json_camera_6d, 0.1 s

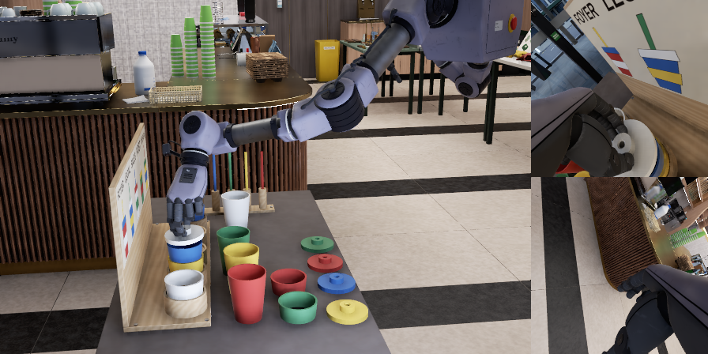R 417 -340 2167, 30 86 41, -70 -10 71, 96, tips 15 -12 123, 26 105 124, 5 106 125, -16 106 122, -40 102 103. L -184 111 1379, 3 94 35, 25 -35 90, 24, tips 14 -26 124, 22 -65 126, 5 -66 125, -12 -43 56, -28 -40 51. Base. Camera 670, -2 -95 -30
{"right": {"position": [0.417, -0.340, 2.167], "rotation": [-0.650, 0.502, -0.570, -0.698, -0.097, 0.710], "gripper": 0.096, "thumb": [0.015, -0.012, 0.123], "index": [0.026, 0.105, 0.124], "middle": [0.005, 0.106, 0.125], "ring": [-0.016, 0.106, 0.122], "little": [-0.040, 0.102, 0.103]}, "left": {"position": [-0.184, 0.111, 1.379], "rotation": [-0.967, -0.060, 0.249, 0.255, -0.346, 0.903], "gripper": 0.024, "thumb": [0.014, -0.026, 0.124], "index": [0.022, -0.065, 0.126], "middle": [0.005, -0.066, 0.125], "ring": [-0.012, -0.043, 0.056], "little": [-0.028, -0.040, 0.051]}, "base": [0.000, 0.000, 0.000]}

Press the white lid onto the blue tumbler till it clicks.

{"right": {"position": [0.417, -0.340, 2.167], "rotation": [-0.650, 0.502, -0.570, -0.697, -0.097, 0.710], "gripper": 0.096, "thumb": [0.015, -0.012, 0.123], "index": [0.026, 0.105, 0.124], "middle": [0.005, 0.106, 0.125], "ring": [-0.016, 0.106, 0.122], "little": [-0.040, 0.102, 0.103]}, "left": {"position": [-0.186, 0.118, 1.380], "rotation": [-0.967, -0.067, 0.247, 0.254, -0.376, 0.891], "gripper": 0.010, "thumb": [0.017, -0.040, 0.121], "index": [0.021, -0.058, 0.124], "middle": [0.005, -0.060, 0.123], "ring": [-0.012, -0.042, 0.056], "little": [-0.027, -0.039, 0.052]}, "base": [0.000, 0.000, 0.000]}
